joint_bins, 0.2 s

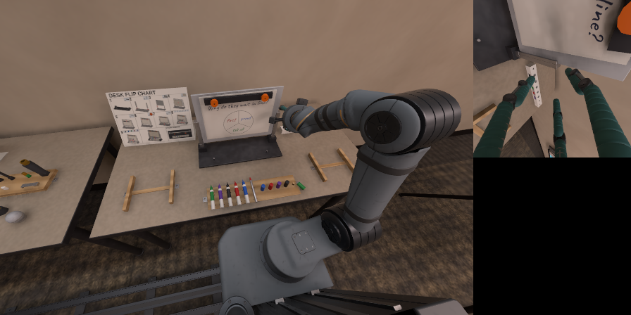R joints 83 -90 11 127 68 -26 0, 585 -190 248, 80 -24 -56, 56 65 52, 76. Torso joints 688. Base. Camera 13 156 734, 60 -11 -79, -17 -98 0

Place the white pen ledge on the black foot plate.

128 128 128 128 128 128 128 152 128 128 128 128
